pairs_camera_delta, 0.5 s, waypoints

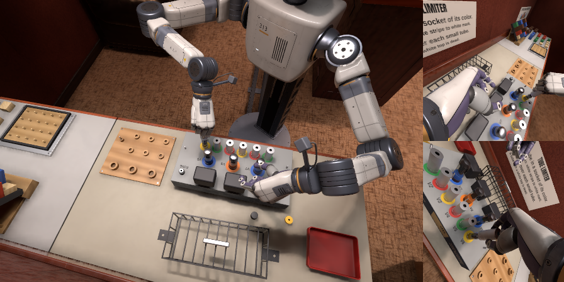R -30 -33 790, -21 50 84, 21 86 -46, 13, tips 15 27 124, 15 65 125, 7 44 65, -10 42 58, -21 41 53. L 109 89 620, -34 -21 91, 76 -63 14, 24, tips 15 -19 124, 15 -74 125, 6 -43 74, -10 -40 66, -22 -39 59. Base. Camera 854, -4 -47 -88

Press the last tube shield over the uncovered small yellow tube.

R: position x=+1 y=+10 z=+18 rotation rx=-0.5 ry=+0.0 rz=-0.2 grip=-13 thumb thumb_x=+1 thumb_y=+7 thumb_z=-2 index index_x=+1 index_y=-7 index_z=-2 middle middle_x=+0 middle_y=+0 middle_z=+1 ring ring_x=+0 ring_y=+0 ring_z=+0 little little_x=+0 little_y=+0 little_z=+0 | L: position x=+0 y=+0 z=+0 grip=+1 thumb thumb_x=+0 thumb_y=+0 thumb_z=+0 index index_x=+0 index_y=+0 index_z=+0 middle middle_x=+0 middle_y=+0 middle_z=-1 ring ring_x=+0 ring_y=+0 ring_z=+0 little little_x=+0 little_y=+0 little_z=-1 | base forward=+0 left=+0 turn_left=+0.0
